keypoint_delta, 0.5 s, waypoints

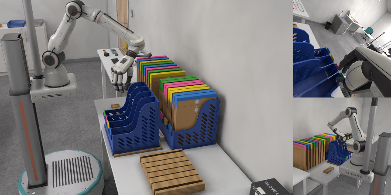R -136 667 1566, -4 100 -3, -65 -5 -75, 23, tips 21 44 176, 33 89 178, 9 89 178, -14 57 94, -30 56 84. Base. Camera 958, 0 42 91, 100 0 0

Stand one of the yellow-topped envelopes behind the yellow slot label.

R610436560496498519523501489t500497500i500504500m500504500r500500499l500500500 B500500500
